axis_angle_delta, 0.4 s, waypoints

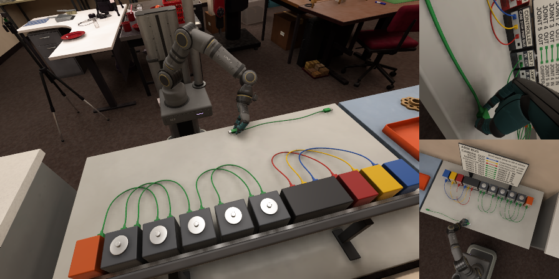R 462 235 12, 0 -50 -87, 100 -1 1, 8, tips 12 25 105, 12 55 107, 5 36 62. Base. Camera 1049 35 611, -68 9 -72, 22 97 -9

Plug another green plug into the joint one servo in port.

position: -0.2 0.0 2.5; rotation: 0.17 0.47 0.86 0.6; gripper: 0.0; thumb: 0.1 0.7 -0.2; index: 0.2 -1.2 -0.3; middle: 0.0 0.1 -0.1
base: 0.0 0.0 0.0
